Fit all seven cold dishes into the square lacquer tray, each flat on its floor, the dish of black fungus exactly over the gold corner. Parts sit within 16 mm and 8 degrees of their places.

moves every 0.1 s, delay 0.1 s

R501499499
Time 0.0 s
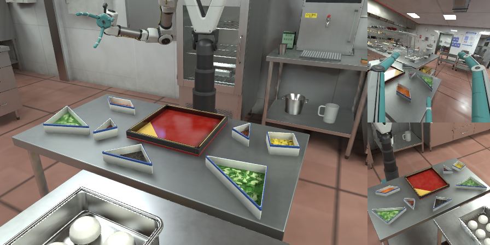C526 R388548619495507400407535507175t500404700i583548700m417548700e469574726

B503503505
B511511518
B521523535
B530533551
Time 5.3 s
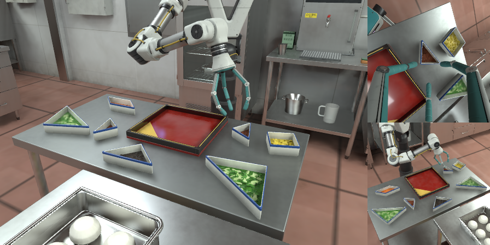C526 R546607490521593471510468406073t500457699i537521700m463521700e459564554

R520512503495490512500
R511506503
R504501502
hold
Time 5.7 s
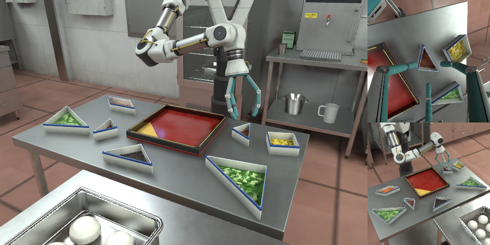C526 R551611490512594468524466409073t500457699i537521700m463521700e464564550

hold
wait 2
R502499502
hold
hold
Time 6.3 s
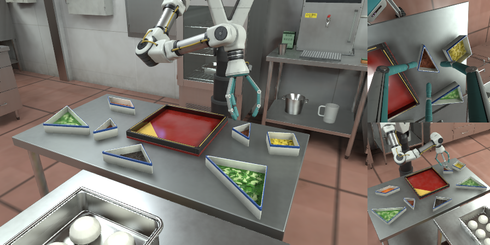C526 R552611490512594468524466409073t500457699i537521700m463521700e464564550

hold
hold
R503505497506500502500
R504511494512500504500e516492483
R505516491518500507500e523485473
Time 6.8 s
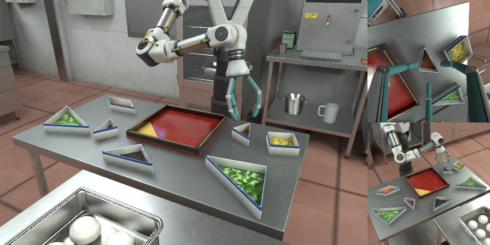C526 R552613490511596473525471408073t500457699i537521700m463521700e466563548

R505517490520500507500e527483471
R505518492520500508500e528482472
R504519493518500507500e526483475
R503520496512500505500e518489484
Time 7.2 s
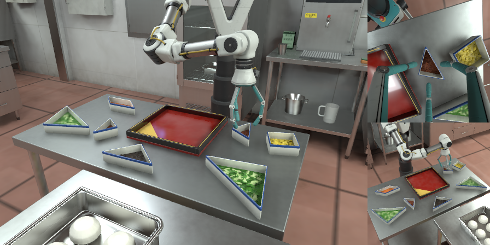C526 R553619488502600495526494404073t500457699i537521700m463521700e476557539

R501520498t500503500i497499500m503499500
R501514500t500508500i493496500m508496500
R500507501t500512500i489494500m511494500
Rt500501500i499499500m501499500
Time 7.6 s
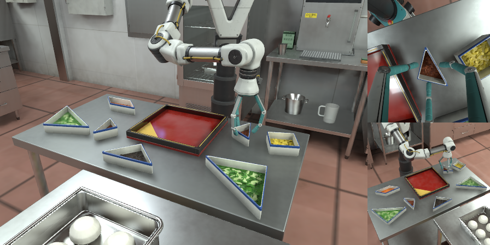C526 R553625488500600500526500403058t500465699i531518700m470518700e478557537

Rt500506499i492495498m507495498
Rt500511497i485491496m515491496
Rt500518496i477487494m523487494
hold
R501497501
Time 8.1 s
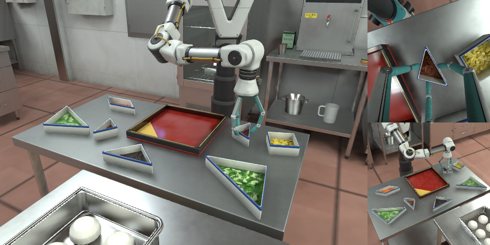C526 R553625488500600500526500403052t500468699i529517699m472516699e478557537

R501489501
R500478501m521489494
R497463503i478487494
R492453506500502500500e484476490
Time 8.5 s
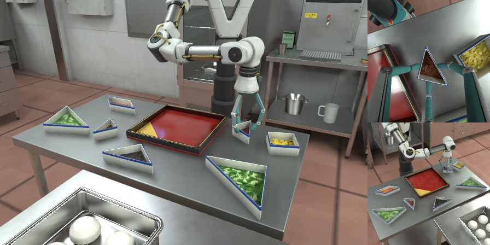C526 R552620488500600500526500403052t500468699i529517699m472516699e477555536

R482455514500510500500e473478496
R472464519500519500500e464480503
R469478522501528500500e463486509
R471487520501532500500
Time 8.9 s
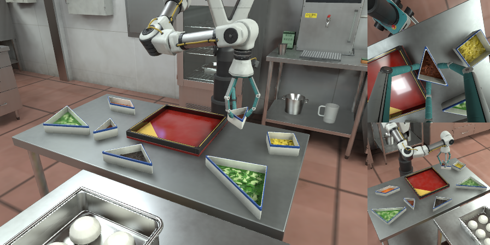C526 R544607493500600499509499400052t500468699i529516699m472516699e467548536

R476494518501534500500
R478498516501534500500e476499513
R479499516500534500500e475495512
R478498515500534501500
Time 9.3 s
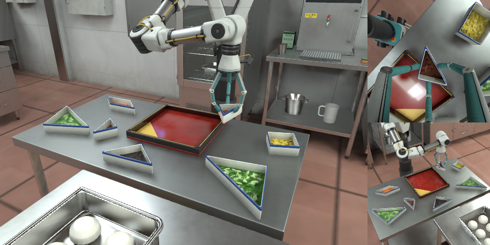C526 R536606498500600500470500404052t500468699i529516699m472516699e459547540

R479498515500534500500m521490494
R479499515501534500500
R479499515501534500500
R479499516500534500500
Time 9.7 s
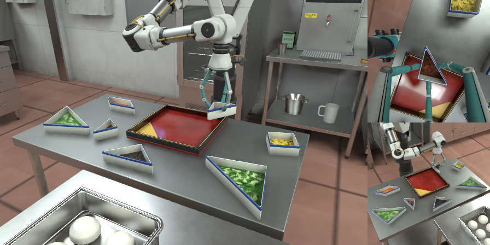C526 R529606503501600500436501423052t500468699i529516699m472516699e452547545

R479499516500534501500
R478499516500534501500
R478499515500534501500
R478498515500534500500e477494519
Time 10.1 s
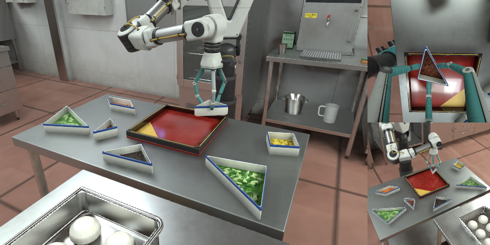C526 R521606508500600500412500453052t500468699i529516699m472516699e445549551

R479499515500534500500e476492519
R479498515500535500500
R479499515500535500500
R479499515500535500500
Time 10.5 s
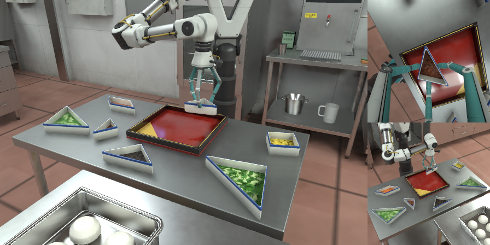C526 R514606512500600500400500491052t500468699i529516699m472516699e438547557

R479499516500534500500
R479498516500534501500
R479498516500534501500
R479499515500534500500
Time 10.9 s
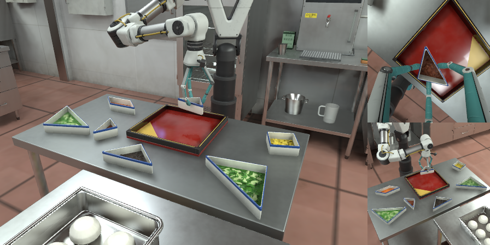C526 R506606517500600500405500530052t500468699i529516699m472516699e433546565

R479499515500534500500
R478499515500534500500
R478499515501534500500i477488493m521490494
R479498515500534500500
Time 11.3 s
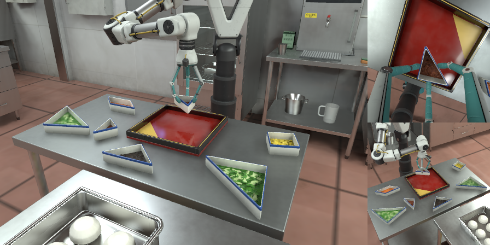C526 R499606522500600500423500564052t500468699i529516699m472516699e427544573

R479499515500534500500
R479498516500534501500
R478498515500534501500
R478499516500534500500
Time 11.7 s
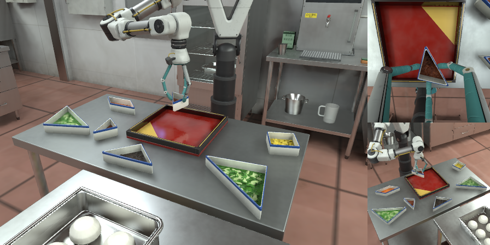C526 R491606526500600500454500589052t500468699i529517699m472516699e422541580

R474500518500534500500
R471501520500532500500
R471505520500524500500
R475509517500516500500
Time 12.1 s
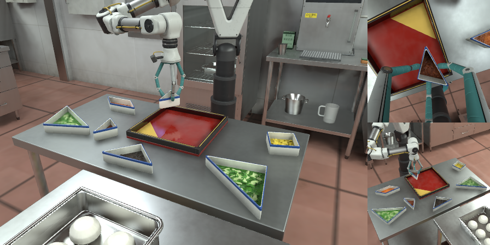C526 R482607532500600500488500599052t500468699i529517699m472516699e415533591

R484508512
hold
hold
hold
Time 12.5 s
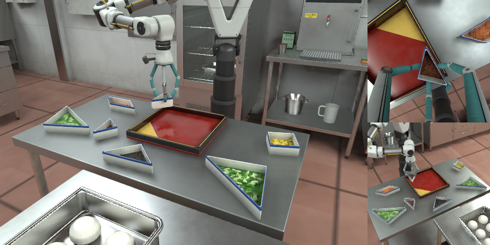C526 R477609535500600500495500600052t500468699i529517699m472516699e413529595

hold
R502503500501500501500t500514497i478488494m522491494
R502507499
R502513499
R501517499
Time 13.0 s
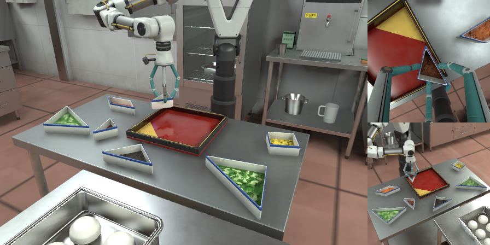C526 R478611535500600501495499600052t500468699i529517699m473517699e413531594

R501520500
R501521501
R500520502
R498517503
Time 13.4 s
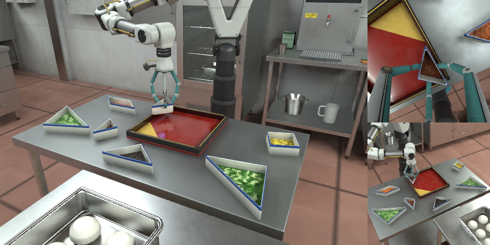C526 R477618534499600501495499600052t500468699i529517699m473517699e414534594

R499513503
R499509501
hold
hold
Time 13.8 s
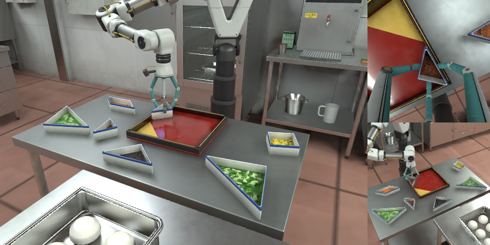C526 R477622535499600501495499600052t500468699i529517699m473517699e415535595

hold
R501499501
hold
hold
hold
Rt501514497i477489493
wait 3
Rt500510498i484492496m515493496
Rt500503499i495498499m504498499
Rt500499500i501500500m499500500
Rt500499500i501501500m499501500
Rt500498500i501501500m499501500
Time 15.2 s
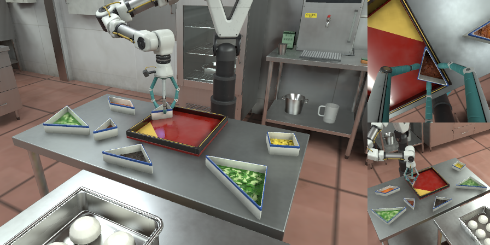C526 R477622535499600501495499600057t500466699i531518699m470518699e414534595

Rt500498500i502501500m499501500
Rt500497500i503502500m497502500
Ri502501500m498501500
Rt500498500m498501500
hold
R501496501t500498501m498500500
R501487501
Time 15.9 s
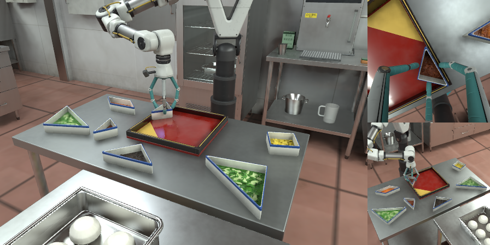C526 R477622535499600501495499600063t500462699i533520699m467519699e414534595

R498476500t500496500i503501500m496502500
R486467499497500502500t500491500i508504500m492505500
R471465497494500503500t500486500i512507500m488507500
R456471496490499506500t500484500i515508500m486508500
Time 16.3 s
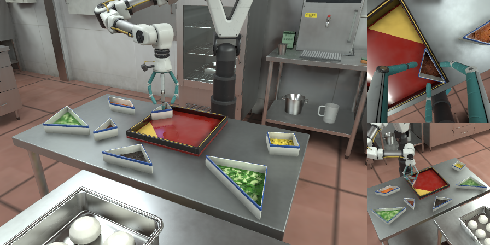C526 R473614534498600498495502600081t500452699i540523699m459524699e412527597

R446481495488499507500t500484500i515509500m485509500
R440490494486498510500t500483500i515509500m485509500
R438495493487499511500t500487500i512507500m488507500
R437497493489498511500
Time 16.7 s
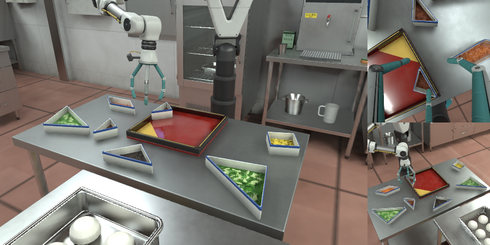C526 R453609531489598483493516598125t500431699i559534700m440534699e407505605

R437498492492499510500
R435499491495499509500
R435499491498499507500
R435499491500499505500
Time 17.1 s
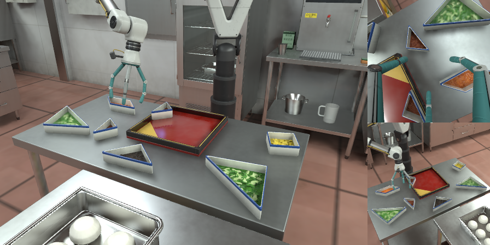C526 R431609527479595476490522597130t500429699i562536700m438536699e407492608

R435498490501499504500
R435499490501499504500
R435499490501499504500
R435498490501499504500
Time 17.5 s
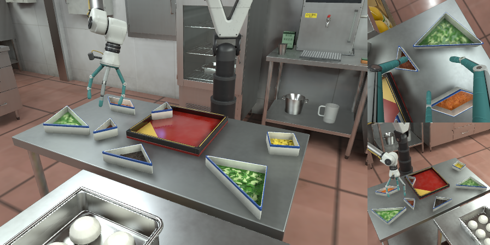C526 R409609523475594477487520597130t500429699i562536700m438536699e408487609

R435498491501499504500
R437498491500499504500
R441499491500499504500
R449499493
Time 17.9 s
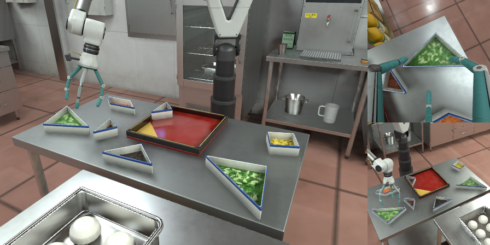C526 R387609519472593478486518597130t500429699i562536699m438536699e408489609

R460499494500500503500
R475498497
hold
hold
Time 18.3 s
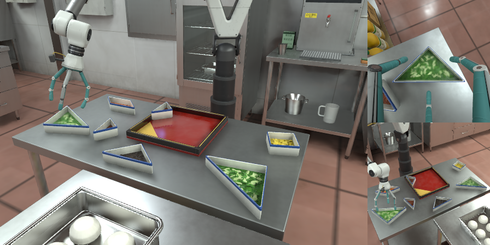C526 R376609518470593478485518597130t500429699i562536699m438536699e407492608

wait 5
R502498500
hold
hold
hold
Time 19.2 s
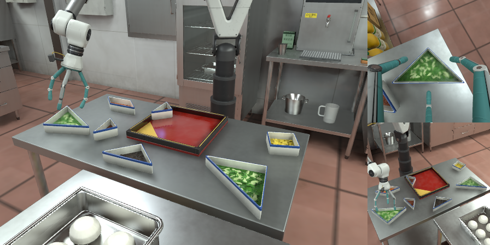C526 R376609517470593478485518597130t500429699i562536700m438536699e407492608

R497505498504500495500
R493512495508500489500
R490518493511500484500
R490521493513500481500
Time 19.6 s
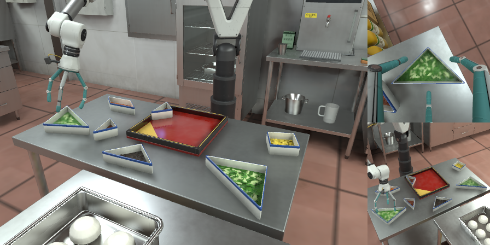C526 R374612516478596485487512598130t500429699i562536699m438536699e407502606

R492522494513500481500
R495524495512500483500
R500525497508500488500
R502523499
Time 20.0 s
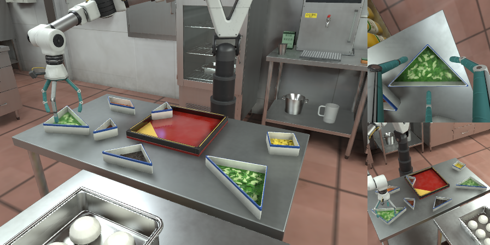C526 R373621515499600499488501599130t500429699i562536699m438536699e411524595

R502516502
hold
R501501502
Rt500503500i498499500m503498500
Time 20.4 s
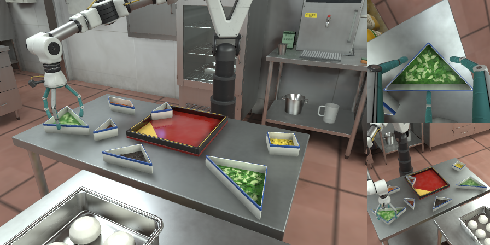C526 R373625515500600500488500599130t500429699i562536699m438536699e412527593

Rt500509500i493496500m508495500
Rt500513500i490494500m511494500
Rt500511500i490494500m510494500
Ri492496501m508495501
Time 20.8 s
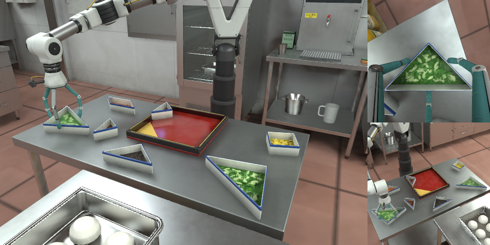C526 R373625515500600500488500599112t500438699i554531700m446532700e412527593

Rt500516500i480488500m521487500
Rt500526499i467481498m534480497
Rt500527498i467481496m535479496
R502497501
R502489501
R502478501t500525499i467482497
R504463502m535478496
